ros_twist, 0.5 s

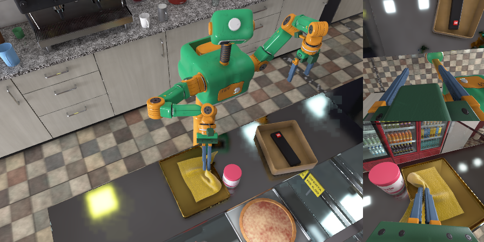R 417 -282 1196, 65 -34 -68, -46 -89 0, 5. L 273 232 1347, 0 0 -100, 0 -100 0, 80. Camera 854 -570 2183, -56 24 -80, 43 90 -3

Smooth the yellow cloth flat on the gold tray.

right_twist: {linear: {x: 0.001, y: 0.001, z: -0.001}, angular: {x: 0.00, y: 0.00, z: 0.00}}
right_gripper: {position: 0.058}
left_twist: {linear: {x: 0.001, y: 0.002, z: 0.000}, angular: {x: 0.00, y: 0.00, z: 0.00}}
left_gripper: {position: 0.080}
